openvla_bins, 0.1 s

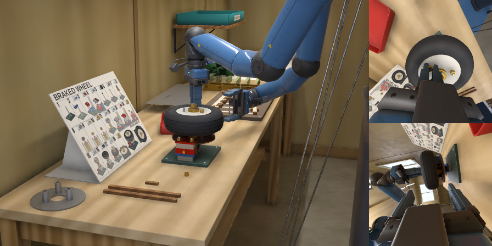R 164 -60 1759, -61 22 -76, 1 96 28, 88. L 39 -70 1614, 1 96 28, 38 26 -89, 12. Camera 556, -1 -96 -28

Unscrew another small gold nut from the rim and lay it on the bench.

128 128 128 128 128 128 239 128 128 128 128 89 117 0
